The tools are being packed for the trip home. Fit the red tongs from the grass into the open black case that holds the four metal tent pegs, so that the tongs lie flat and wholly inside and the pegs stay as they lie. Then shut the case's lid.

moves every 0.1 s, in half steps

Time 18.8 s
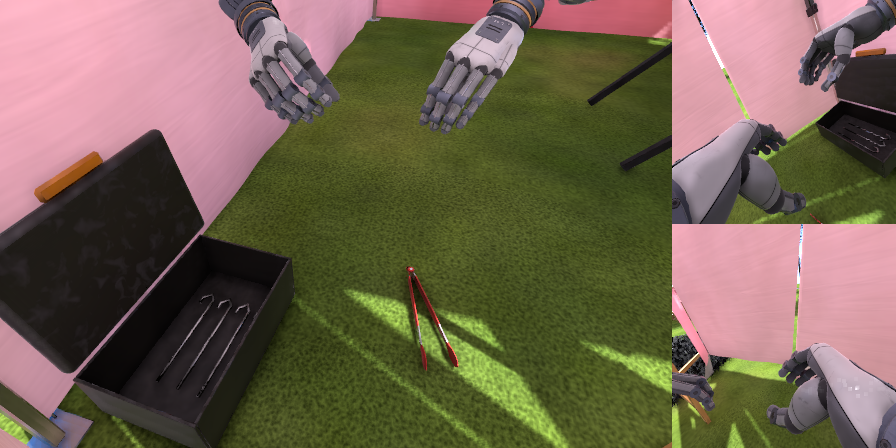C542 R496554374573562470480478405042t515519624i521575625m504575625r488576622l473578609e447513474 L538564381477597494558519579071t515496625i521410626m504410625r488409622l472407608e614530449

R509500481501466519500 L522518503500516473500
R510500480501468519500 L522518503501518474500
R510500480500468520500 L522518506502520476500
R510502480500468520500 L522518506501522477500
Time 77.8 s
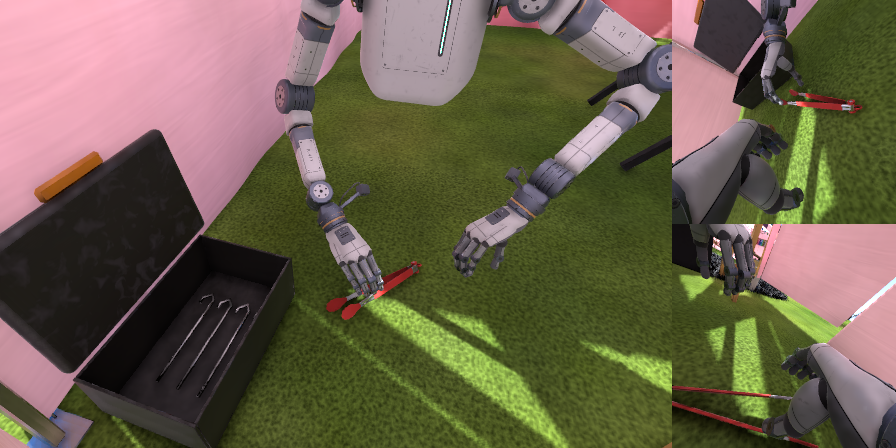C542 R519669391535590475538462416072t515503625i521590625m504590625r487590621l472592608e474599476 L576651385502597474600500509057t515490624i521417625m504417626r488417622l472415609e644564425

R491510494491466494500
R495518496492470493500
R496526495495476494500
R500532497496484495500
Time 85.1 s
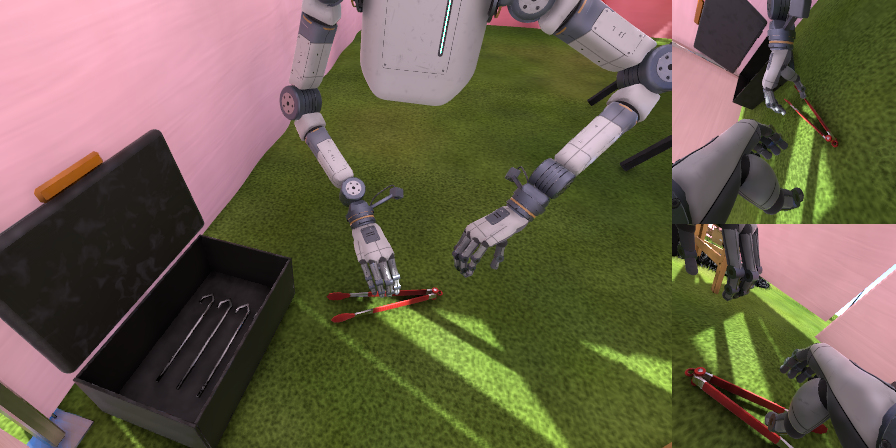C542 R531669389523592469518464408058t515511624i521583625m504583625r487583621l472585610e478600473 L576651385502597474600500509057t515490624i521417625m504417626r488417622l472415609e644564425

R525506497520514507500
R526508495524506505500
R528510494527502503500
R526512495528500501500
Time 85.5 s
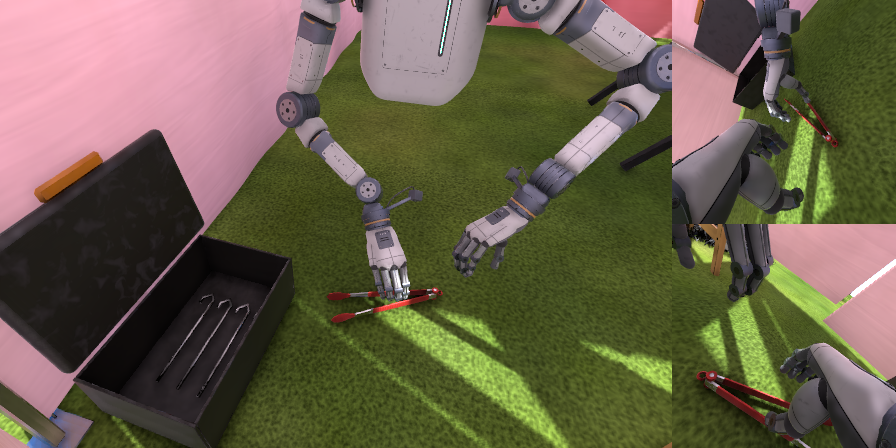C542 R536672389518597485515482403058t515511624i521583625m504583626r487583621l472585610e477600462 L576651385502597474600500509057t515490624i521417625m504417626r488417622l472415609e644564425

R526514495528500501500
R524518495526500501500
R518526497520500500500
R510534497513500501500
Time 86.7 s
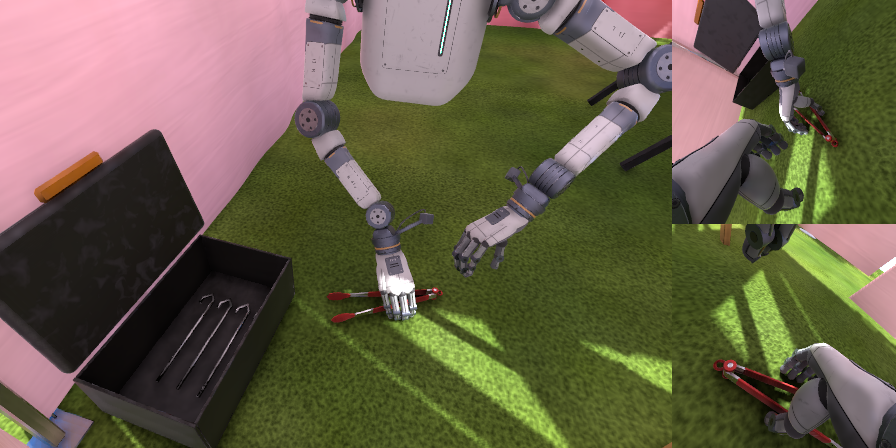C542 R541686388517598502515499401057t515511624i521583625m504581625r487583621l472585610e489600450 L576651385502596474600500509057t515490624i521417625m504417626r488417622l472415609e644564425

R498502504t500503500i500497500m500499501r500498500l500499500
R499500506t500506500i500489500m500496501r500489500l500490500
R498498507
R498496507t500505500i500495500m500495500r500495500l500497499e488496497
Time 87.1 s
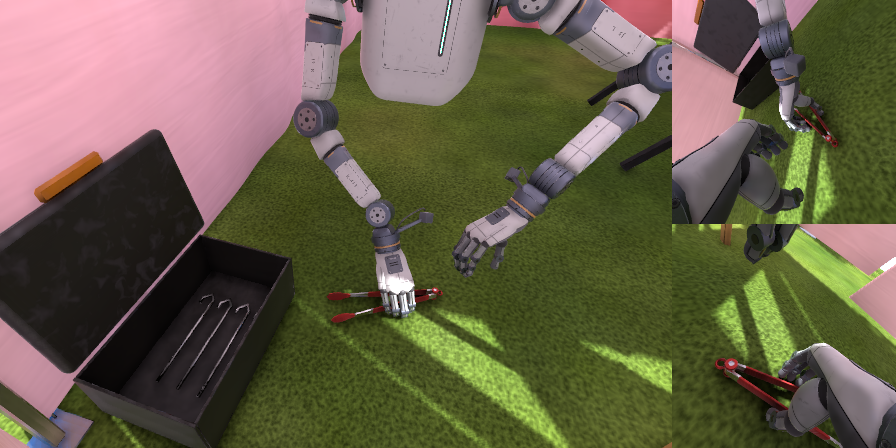C542 R541686389517599502515500401045t515516624i521574625m504578625r487574621l472576610e488600450 L576651385502597474600500509057t515490624i521417625m504417626r488417622l472415609e644564425

R498494504t500504500i500498500m500495500r500498500l500498500
R500494503t500504500i500499500m500495500
R499498508t500504500l500497500
R497500517i500498500m500499500
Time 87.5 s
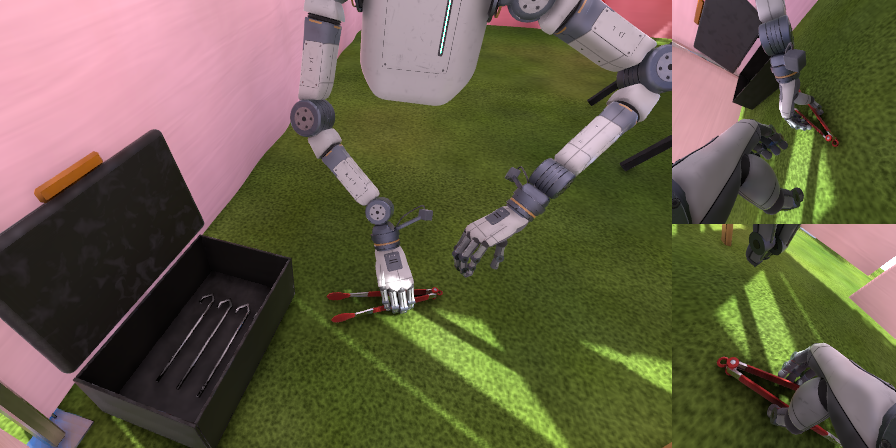C542 R541685391517598502515500401038t515520624i521572625m504573625r487574621l472575609e486599450 L576651385502597474600500509057t515490624i521417625m504417626r488417622l472415609e644564425

R495500526t501508499i500495499m500498499r500499500
R492500533t501514498i500492499m500496499r500498500
R490500540500502500500t500499500i500501500m500499500r500499500
R488500548500504500500i500503501m500501501
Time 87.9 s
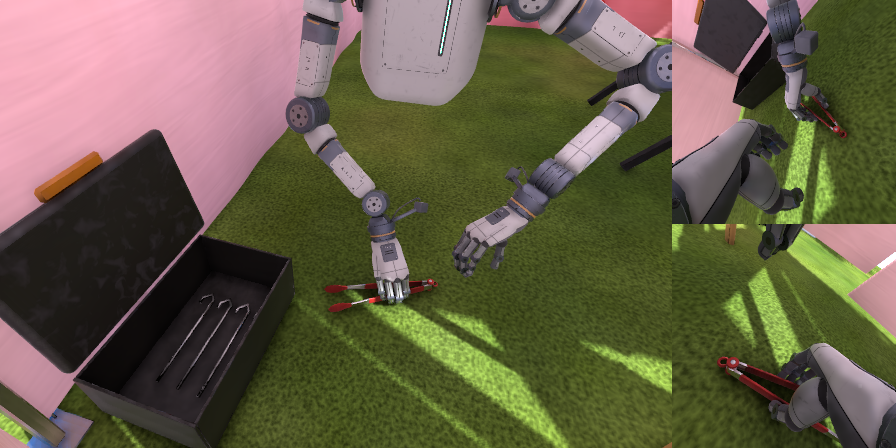C542 R539685398517598502514500401033t515523624i521570625m504572625r487574622l472576609e483600456 L576651385502597474600500509057t515490624i521417625m504417626r488417622l472415609e644564425

R486500552500506500500t500495501i500504501
R482502553500506500500i500502500
R479502555500506500500r500498500
R475502553500508500500t503506500l499492500
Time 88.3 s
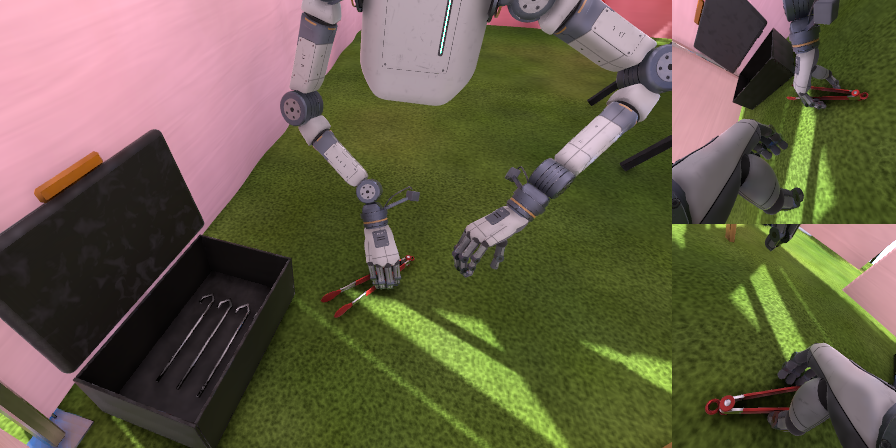C542 R535685409517598501512499401044t510513625i521572625m504573626r487575622l475584608e479600467 L576651385502596474600500509057t515490624i521417625m504417626r488417622l472415609e644564425

R470502550503508500500t505507500i500499500m500499500r500498500l498495501e476494542
R462504550503510500500t505511499i500497500m500497499r500498499l497495501e474490539
R468508541t507515498i500494499m500496499r500497499
R477508532503510500500t509517498i500494499r499497499l495494502
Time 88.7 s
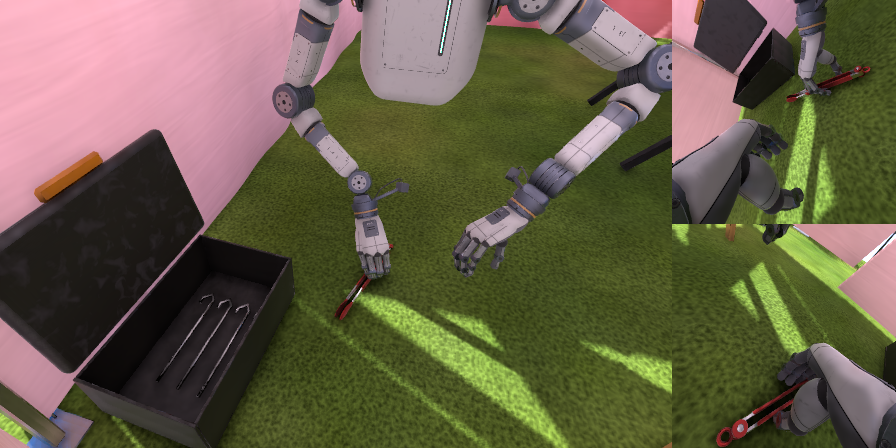C542 R530684416518598500511498401036t504518623i521568625m504570625r490581622l479589607e474599473 L576651385502596474600500509057t515490624i521417625m504417626r488417622l472415609e644564425

Rt511513499i500497499r498498499l494494502
R488508514t510508500i500501500m500501500r498499499
Rt510502501r497501499
Rt510501501i500503501l499499500
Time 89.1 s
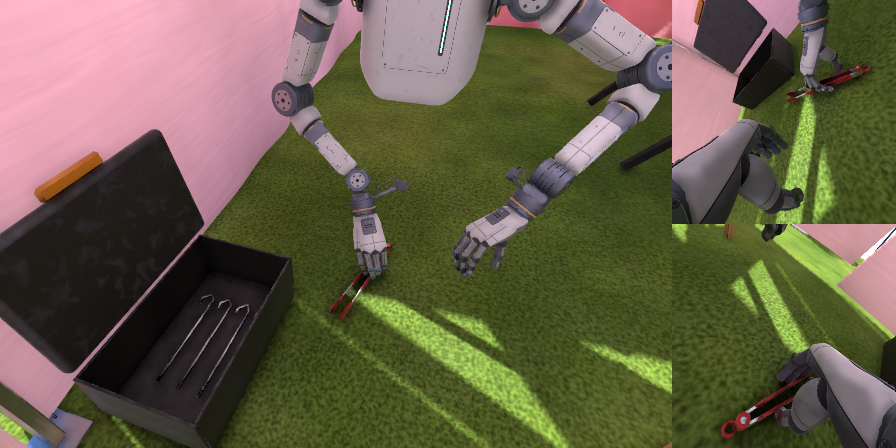C542 R529684418518598501510499400034t505521623i521568625m504573625r491589621l473583609e473598475 L576651385502596474600500509057t515490624i521417625m504417626r488417622l472415609e644564425

Rt511500501i500503501m500499500r496500500l499499500
R491506502501504504500t511500501r496500500l500499500
R493506500500498507500t510502501l500499500
R492504499499490513500t509506500i500499499m499496499l500498500
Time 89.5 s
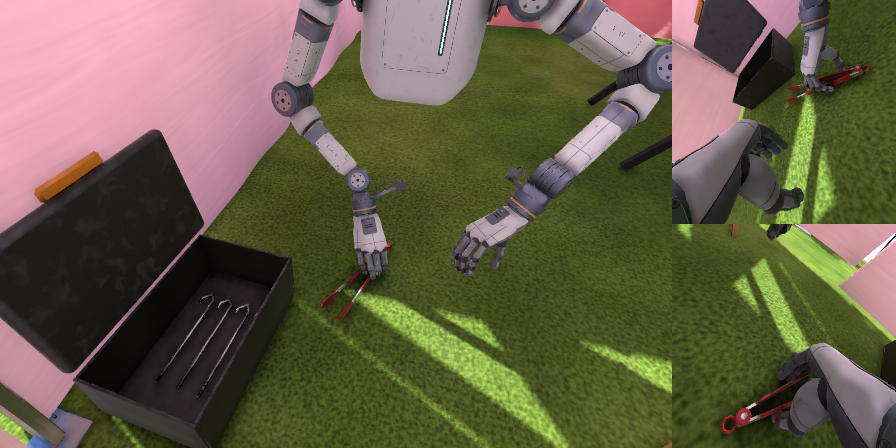C542 R529684418514599501514499401041t507516624i521570625m505574626r490592621l473582609e473598475 L576651385502597474600500509057t515490624i521417625m504417626r488417622l472415609e644564425

R493502498497484517500t508511499i500497499m499495498r497496501
R494502495497482520500t506515498i500495499m499494498r498495501l500498500
R494502495496480518500t504517497i500494499m500493498l500498500
R495500494496476515500t501517497
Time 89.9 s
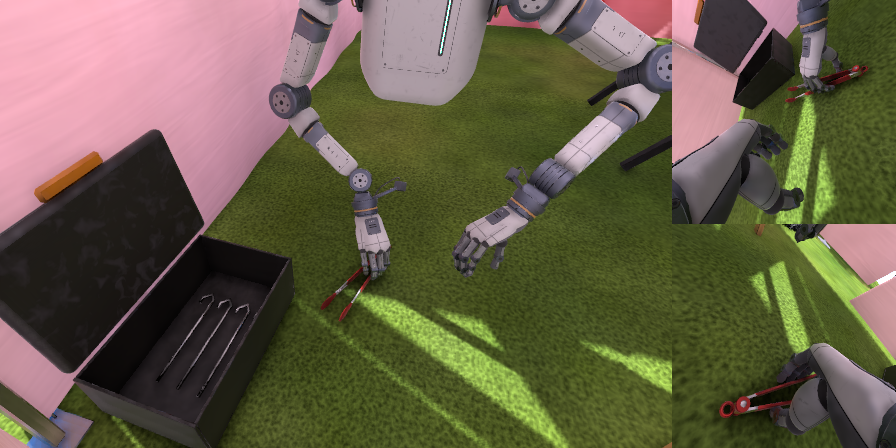C542 R528685418502600500530500405033t511521623i521565624m505574625r488590622l473579609e472598472 L576651385502597474600500509057t515490624i521417625m504417626r488417622l472415609e644564425

R496500495499472508500t500513498i500498500m500492498r500496500l500498500
R496498495500468503500t499507499i500501500m500493498r501497500
R495498496500464500500t500504500i500503501m500493499r500500499l500498500
R498498497500464500500t501501500i500503501m500495499r499500500
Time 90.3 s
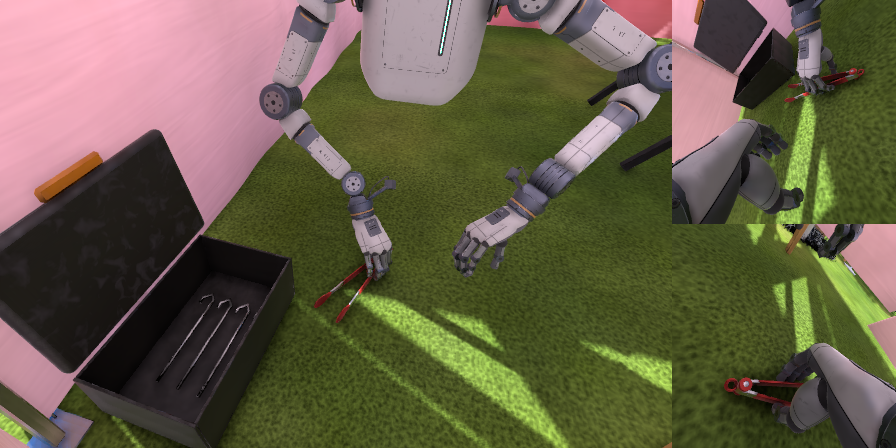C542 R527685417499600500553500415029t510524623i521566625m505572625r488587622l473577609e467596465 L576651385502597474600500509057t515490624i521417625m504417626r488417622l472415609e644564425

R498500497500464500500t502500501
R499500496502464499500t503500500m500496499l500499500
R498500497502464499500m500497500
R496498498502466499500
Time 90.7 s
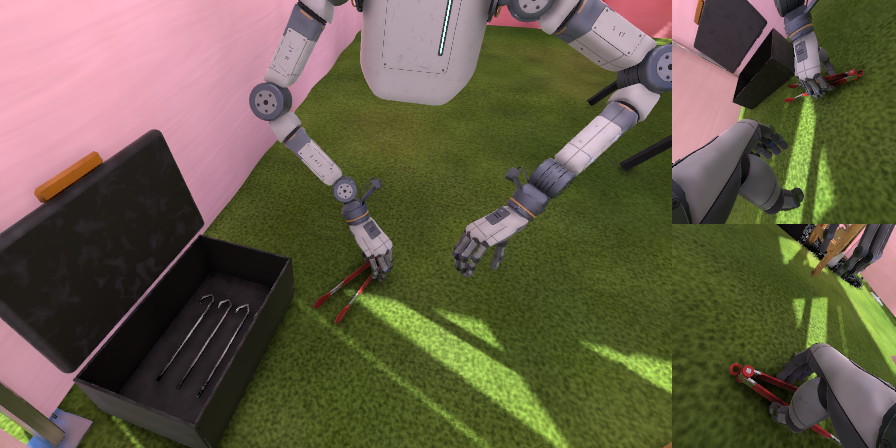C542 R526685417500600500574500433030t514523624i521567625m505569625r487587622l473576609e463592455 L576651385502597474600500509057t515490624i521417625m504417626r488417622l472415609e644564425

R496500498502470499500t500502500l500499500
R499500498505480496500t502507499i500497499m499498499
R499500498506490495500t502512498i500494499m499496499r500499500l500498500
R500500497506496495500t502515497i499493498m500496499r500498500
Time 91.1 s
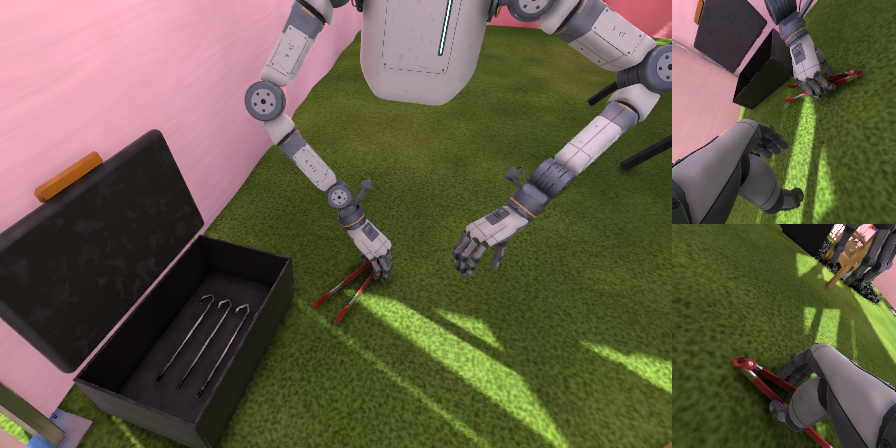C542 R526685417502600503582500443026t515526624i521567625m504568625r487586622l473575609e462588446 L576651385502597474600500509057t515490624i521417625m504417626r488417622l472415609e644564425

R500500497508498494500t501517496i499491498m500495499
R500502500508500494500t502517495i499489497m500494498r500497500l500498500
R500502500508502494500m500494498
R501502502508500494500t503514496i500487497m500492498r500497499
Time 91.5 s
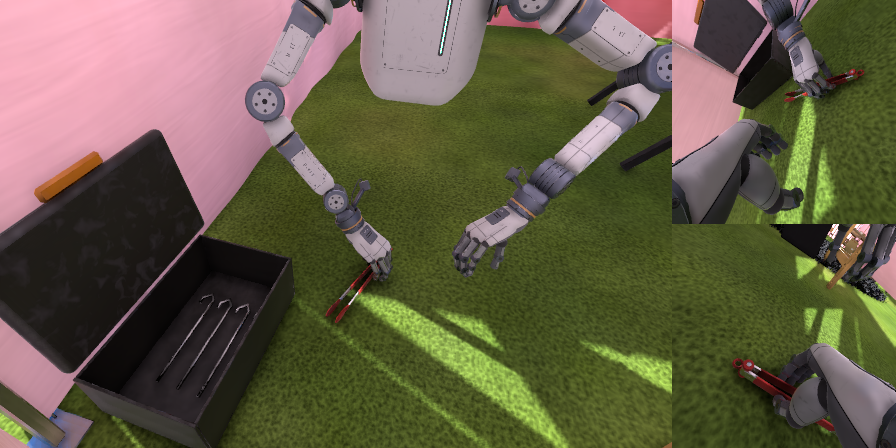C542 R526685417506599509582500443016t513534622i521564625m504565624r487583622l473573609e462586442 L576651385502597474600500509057t515490624i521417625m504417626r488417622l472415609e644564425

R505500506510500493500i500488496r500497499l500498500
R511500514512500493500t503515495i500487496m501493498r500496500
R518498524517500493500t503513495i499490496
R521498529517500493500t503512496i499491497m500495499r500497500
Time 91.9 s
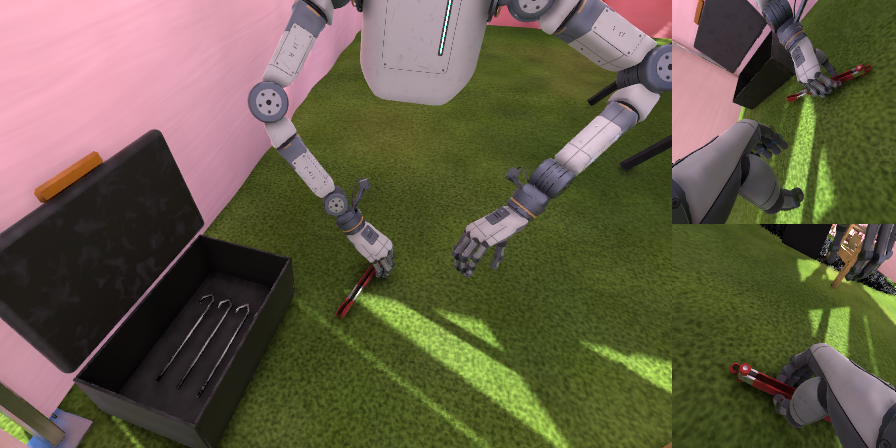C542 R528685420511598518582501443012t513535622i521561624m505562624r487580622l473571609e464585438 L576651385502597474600500509057t515490624i521417625m504417626r488417622l472415609e644564425

R521498529516502491500t503513496i499489497m500494499r500497500l500499500
R521496529516502491500r500497500
R520496527516500491500
R513498518511500494500t503514495i500489496m500494498r500497500
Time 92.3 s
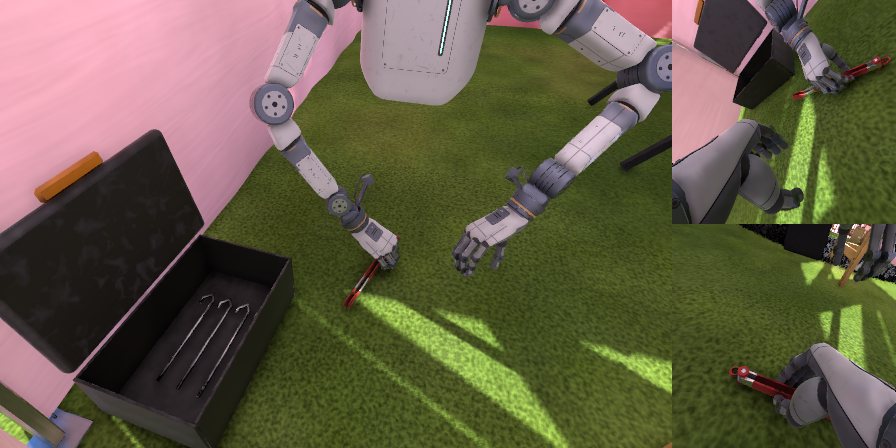C542 R533684427517594530582503443012t513534622i520561625m504561625r487576622l473571609e466585435 L576651385502597474600500509057t515490624i521417625m504417626r488417622l472415609e644564425

Rt503514496
Rt503513496i500490496r500497500
Rt503512497i500491497
Rr500498500
Rt503511497m500496499r500498500
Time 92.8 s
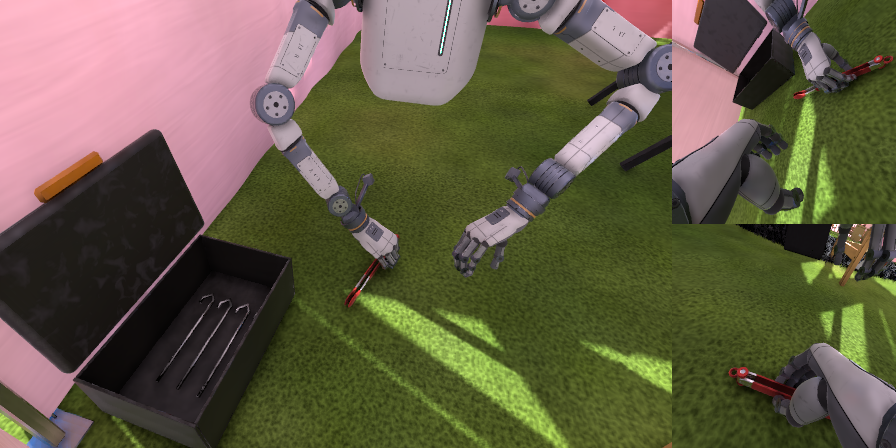C542 R533684427517594530582503443012t513534623i521560625m504561625r487573622l473571609e466585435 L576651385502597474600500509057t515490624i521417625m504417626r488417622l472415609e644564425

Rt502508498i499494498m500497499
Rt501503499i500498499m500499499r500501500
Rt500499500i500501500m500501500r500503500l500501500
Rt500498500i500503500m500503500r500505500l500504500
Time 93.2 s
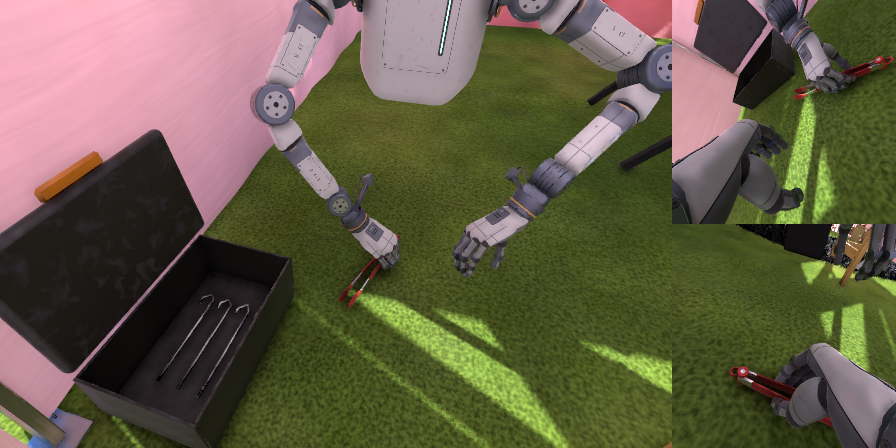C542 R533684427517594530582503443019t514529624i521563625m504564625r487573622l473571609e466585435 L576651385502597474600500509057t515490624i521417625m504417626r488417622l472415609e644564425

R502500499t500499499i500503499m500503499r500506500l500506500
Rt500487499i500516499m500516499r500514500l500516500
Rt501474499i499524500m500525499r500520500l499522498
Rt501473499i499527499l499515498
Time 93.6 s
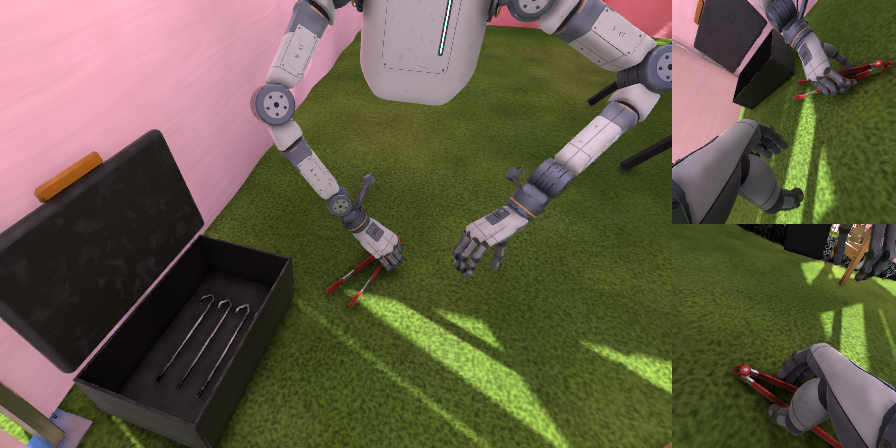C542 R533684427518594530582503443048t514515624i521578625m504579625r487587622l473588609e467585435 L576651385502597474600500509057t515490624i521417625m504417626r488417622l472415609e644564425

Rt501487500i500513500m500512500r500506500l500505499
Rt500499500i500503500r500497500
Rm500500501
hold
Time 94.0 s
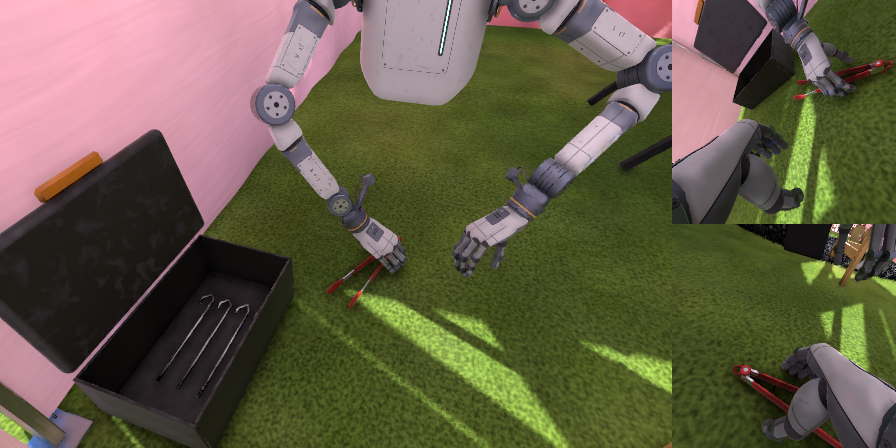C542 R533684427517594530582503443073t514503624i521591625m504591625r487591622l473592608e467585434 L576651385502597474600500509057t515490624i521417625m504417626r488417622l472415609e644564425

Ri500499500
R500500497
hold
R503498498
hold
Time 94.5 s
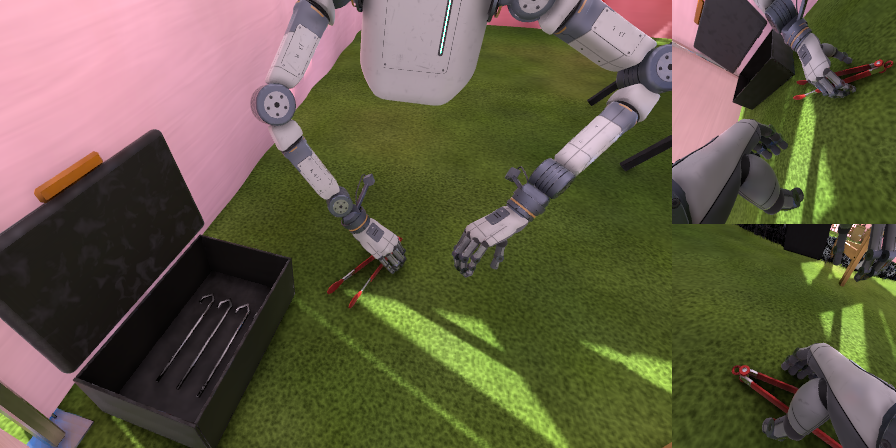C542 R534684427517594530582503443072t514503624i521590625m504591625r487591622l473592608e467585434 L576651385502597474600500509057t515490624i521417625m504417626r488417622l472415609e644564425

R502498499
R499498496
R496492491
R492482486
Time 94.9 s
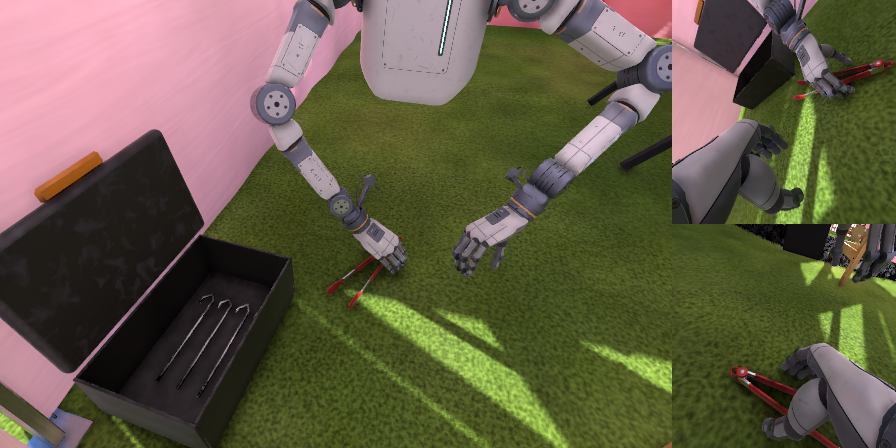C542 R534683426518594530582503443072t514503624i521590625m504591625r487591622l473592608e467584433 L576651385502597474600500509057t515490624i521417625m504417626r488417622l472415609e644564425

R486476478
R481474467499498498500
R474478457500496497500
R468486449502496496500
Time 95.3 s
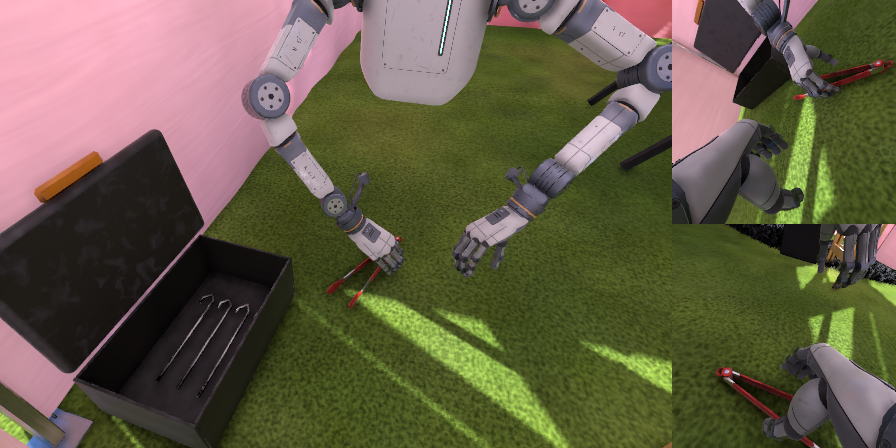C542 R529678419518594530583502444072t514503624i521590625m504591625r487591622l473592608e465578428 L576651385502597474600500509057t515490624i521417625m504417626r488417622l472415609e644564425

R467490445504496495500
R467492445502496493500e513486478
R475494456e507496490
R481498471500498497500e505500496
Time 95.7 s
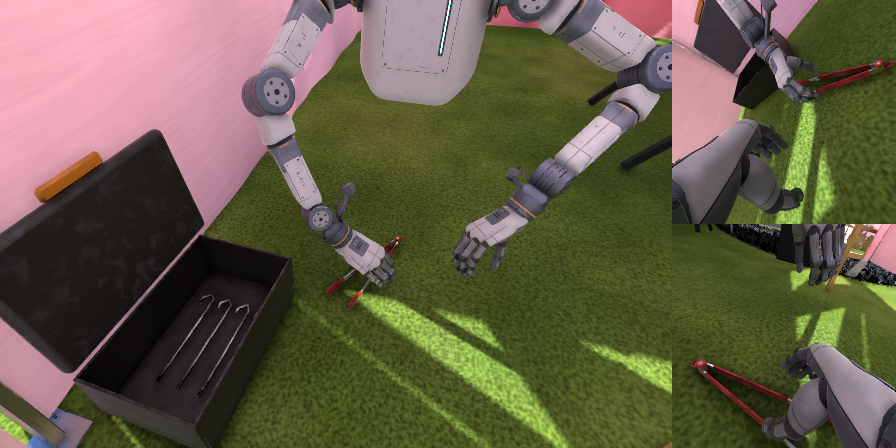C542 R523676408521592533584500446072t514503624i521590625m504591625r487591622l473592608e467574423 L576651385502597474600500509057t515490624i521417625m504417626r488417622l472415609e644564425

R491498484e503500498
hold
hold
R496502501498506501500
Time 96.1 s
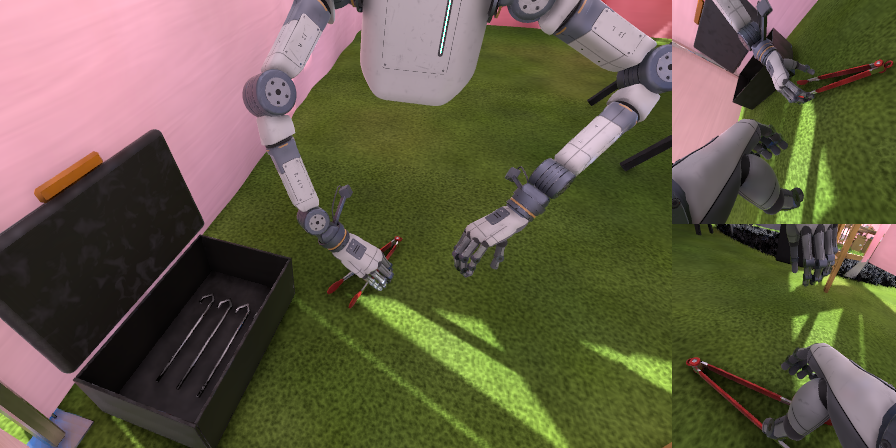C542 R522676406521592533585500447072t514503624i521590625m504591625r487591622l473592608e468574422 L576651385502597474600500509057t515490624i521417625m504417626r488417622l472415609e644564425

R491506504498510504500
R487512509497514502500
R487518509497518502500
R490522507498512501500
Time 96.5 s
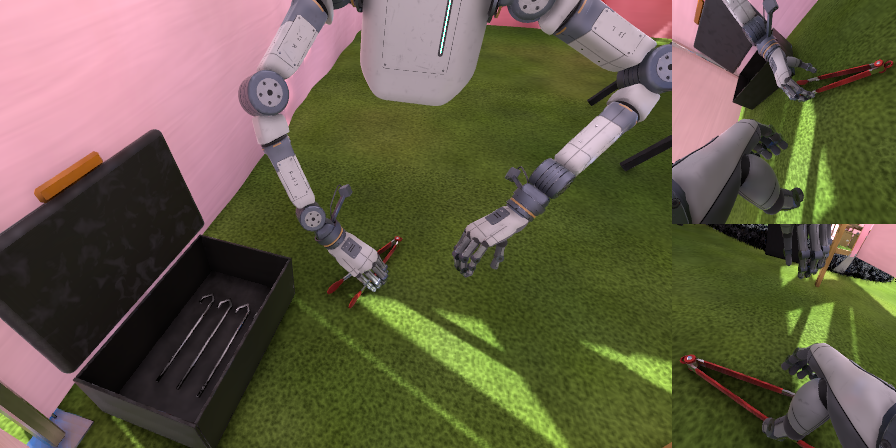C542 R520678407522593529580500440072t514503624i521590625m504591625r487591622l473592608e464576427 L576651385502597474600500509057t515490624i521417625m504417626r488417622l472415609e644564425

R495526504498506501500
R498530501
R498528501
R500520500
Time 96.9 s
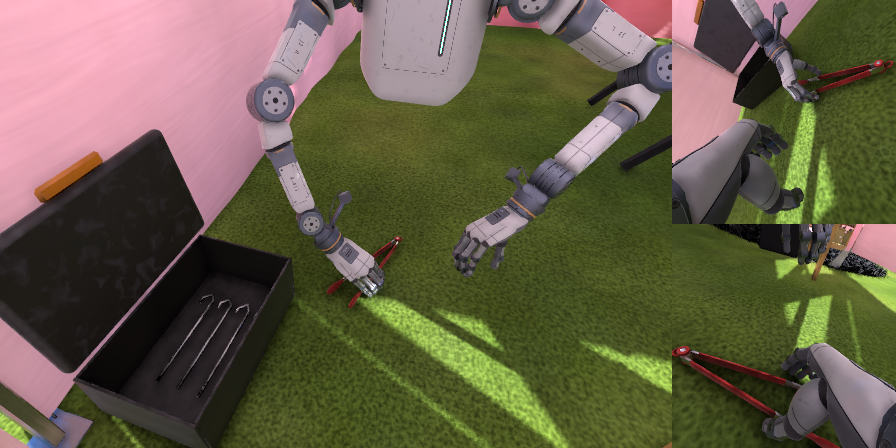C542 R519684408523593528577500436072t514503624i521590625m504591625r487591622l473592608e467581430 L576651385502597474600500509057t515490624i521417625m504417626r488417622l472415609e644564425

R500514500
R500508500
hold
hold
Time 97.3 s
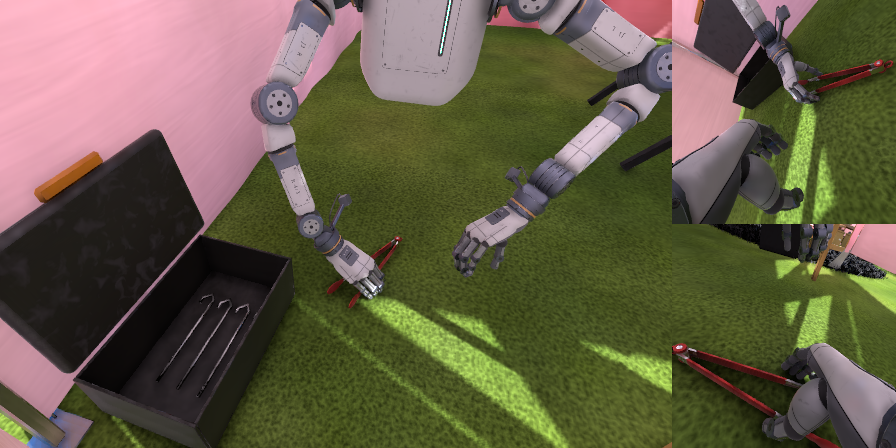C542 R519685407524593527577499436072t514503624i521590625m504591625r489589621l473592608e468583430 L576651385502596474600500509057t515490624i521417625m504417626r488417622l472415609e644564425

Rt501507500i500493500m500494500r499494500l500495501
R500504503t501513500i500487500m500488500r499488500l500488501
R500502503t500513500i500487500m500488500l500487501
R500500503504498502500t500499500i500488500m500488500r499488500l499489500
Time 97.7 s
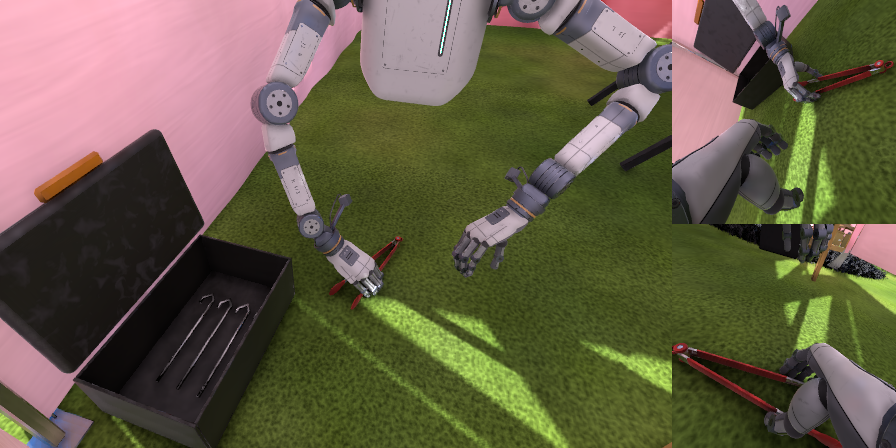C542 R519685407524594526577499436053t515512624i521579625m504581626r488582621l473582609e468583430 L576651385502597474600500509057t515490624i521417625m504417626r488417622l472415609e644564425

R498498501t500500501i501500500m500499500l500501500
R500498500501498502500t501512499i500497499m500500499l500499500
R500498500500498500500t502527496i500492498m500498498l500499500
R502498499500498500500t502535492i499486497m500494498r500496500l500499500
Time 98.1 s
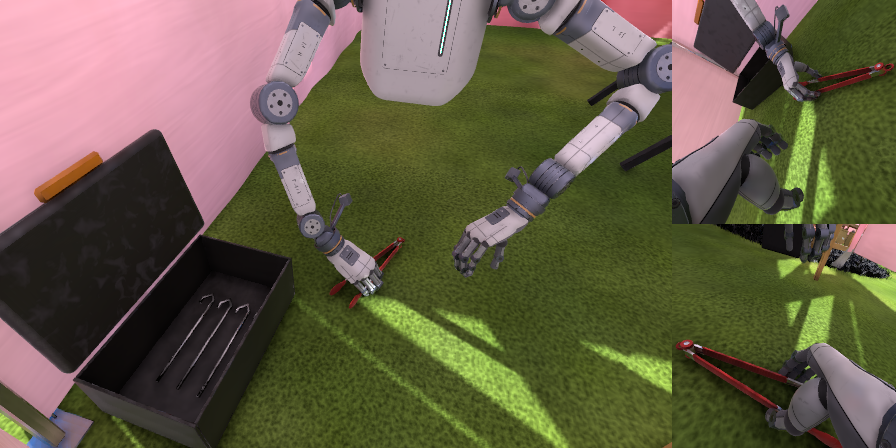C542 R519685408523593528578500438042t515519624i521574625m504577625r488577621l473579609e468582429 L576651385502597474600500509057t515490624i521417625m504417626r488417622l472415609e644564425

R502498499500498500500t502525494i499487498l500499500
R502498499500498500500t501519495i499480496m500489499r500496500l500499500
Rt500503500i500485497m500492500l500499500
R500500497500498500500t500495502i500491498
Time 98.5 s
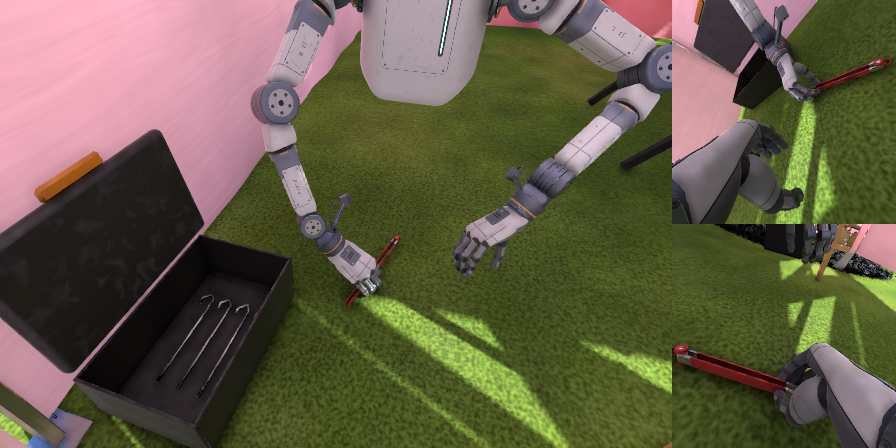C542 R519685407522593528579500439012t516539621i520564624m504566623r488572621l472578609e469582429 L576651385502597474600500509057t515490624i521417625m504417626r488417622l472415609e644564425

Rt499490503i501499500m500500501
R500500500500498500500t500492502m500502501
R504500502i500501501
R510500503t502502500i500499500
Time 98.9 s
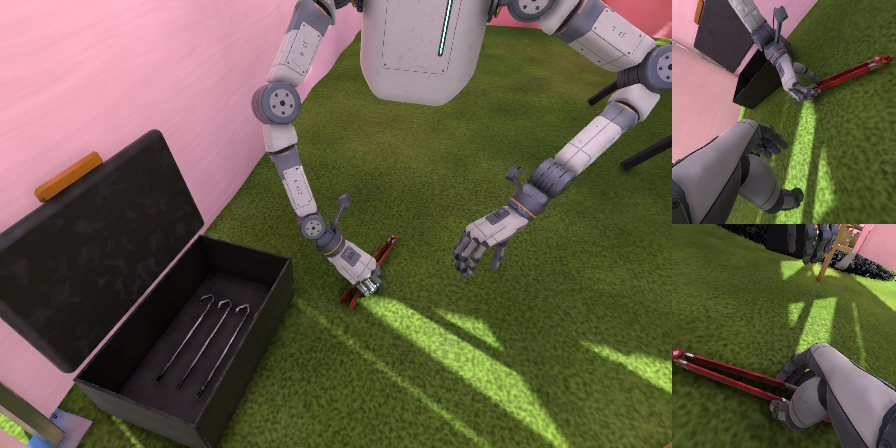C542 R520685407522593528580500440026t514526624i521565625m504568625r488571621l472578609e469582428 L576651385502597474600500509057t515490624i521417625m504417626r488417622l472415609e644564425

R517500510t502502500
R525500517500504500500m500499500
R530500520500508500500t501502500i500498500
R535500521500512500500i500499500
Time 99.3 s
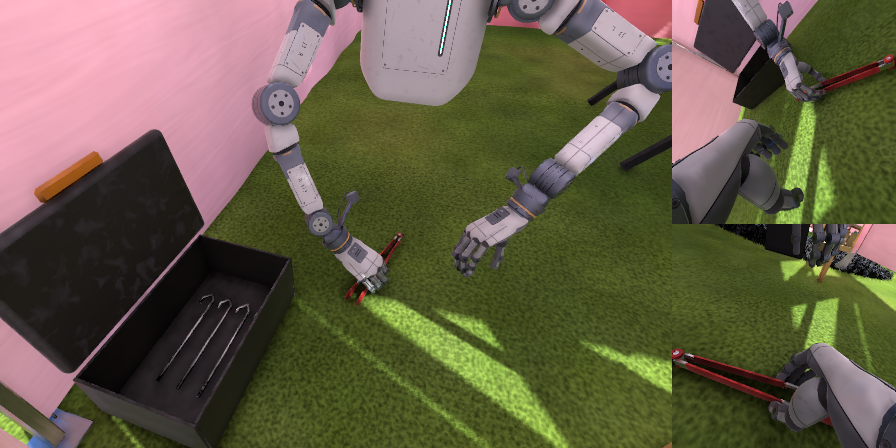C542 R525685410522593528578500438028t515524624i521566625m504569625r488571621l472578609e469583430 L576651385502597474600500509057t515490624i521417625m504417626r488417622l472415609e644564425

R543500518500516500500t501502500
R547500513500520500500t501502500r500501500l500501500
R546500506502524499500
R540500500500524500500i500499500
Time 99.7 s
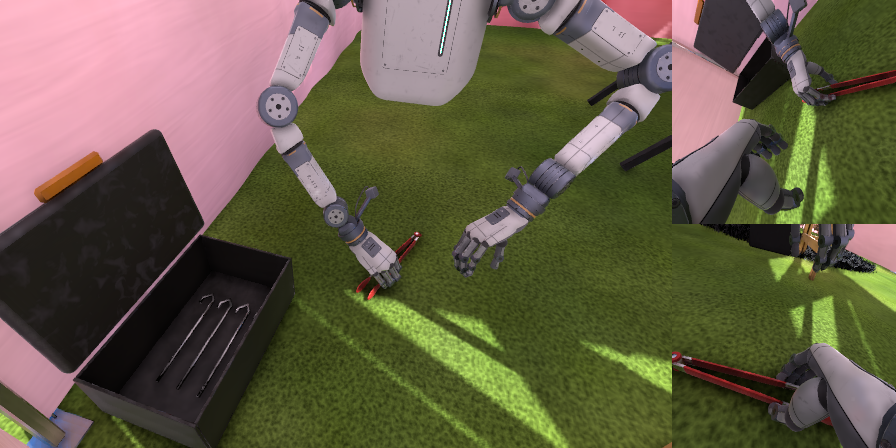C542 R534685413526593525568500427030t514522625i521566625m504569625r488572621l472578609e469587436 L576651385502597474600500509057t515490624i521417625m504417626r488417622l472415609e644564425

R530500497500518500500l500501500
R519500499500512500500t501503499
hold
R503502500l500501500
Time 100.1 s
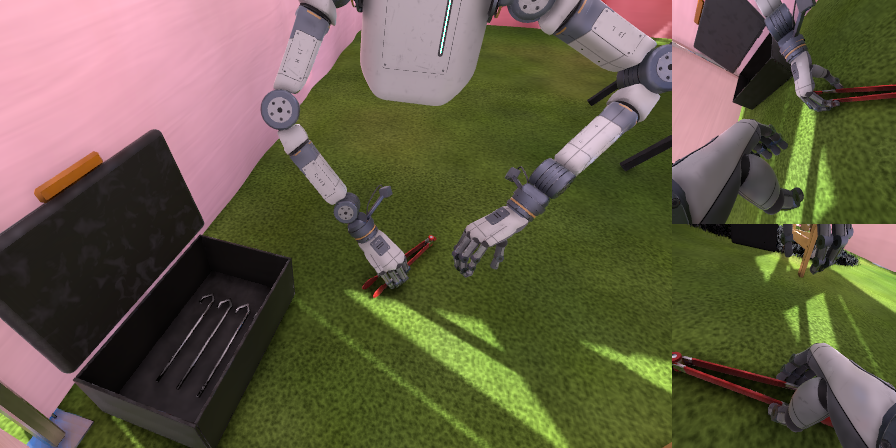C542 R539685412528593522561500421031t515522625i521566625m504569625r488573621l473579609e470591441 L576651385502597474600500509057t515490624i521417625m504417626r488417622l472415609e644564425

Rt501503500
hold
Rt501505500i500498500l500501500
Rt501513498i499496499m500498500
R500500500500498500500t502522495i499492498m500496499r500498500
